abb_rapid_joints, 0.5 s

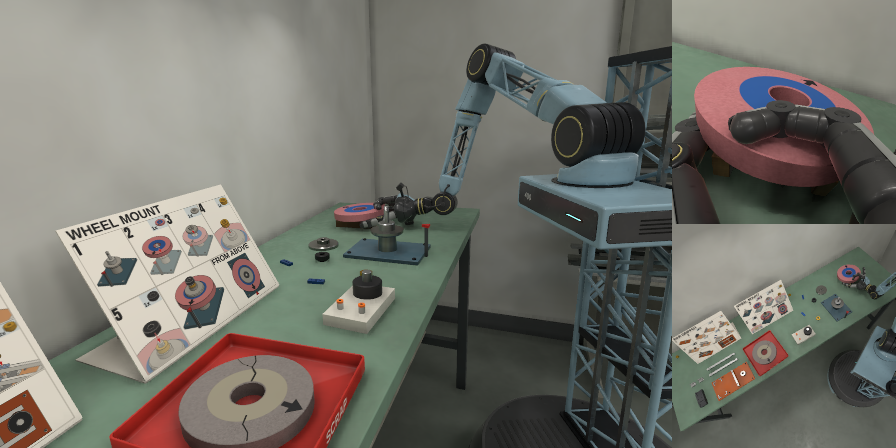R joints 82 63 18 116 130 66 -110, 526 -580 43, 92 -36 -18, -33 -93 19, 152, tips 0 -88 174, 30 -25 121, 0 126 156, -30 69 178. Torso joints 556. Camera 636 944 439, 2 -96 -27, -100 0 -6
MoveAbsJ [82.0,63.1,17.5,116.1,129.7,66.4,-109.8], vmax, fine, tool0;
g_MoveTo 152.3;
Set_thumb [0.0,-88.1,174.3];
Set_index [30.3,-25.5,121.1];
Set_middle [0.0,126.1,155.6];
Set_ring [-30.3,68.9,177.6];
Set_torso [555.7];

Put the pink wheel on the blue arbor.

MoveAbsJ [82.5,62.3,18.1,116.7,129.3,68.2,-109.5], vmax, fine, tool0;
Set_thumb [0.0,-84.4,175.6];
Set_index [30.3,-26.0,113.6];
Set_middle [0.0,126.0,155.6];
Set_ring [-30.3,72.4,178.8];
